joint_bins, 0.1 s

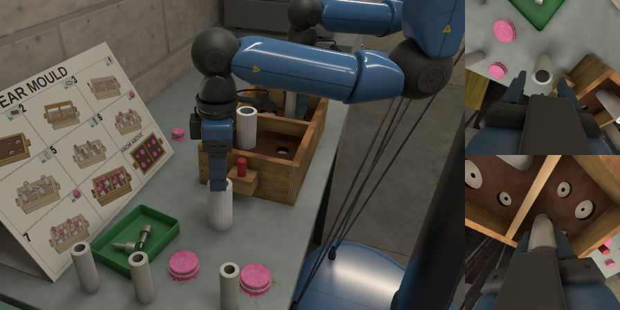R joints -43 -8 107 0 -99 -3, 306 -9 119, 0 0 -100, 71 -70 0, 47. L joints 23 -7 109 0 -101 0, 365 337 131, 0 0 -100, 39 -92 0, 65. Torso joints 828. Base. Camera 128 869 555, 30 -77 -55, -93 -37 0

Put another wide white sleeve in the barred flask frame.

128 128 127 128 129 128 120 128 128 124 128 133 128 177 128 128 128 128
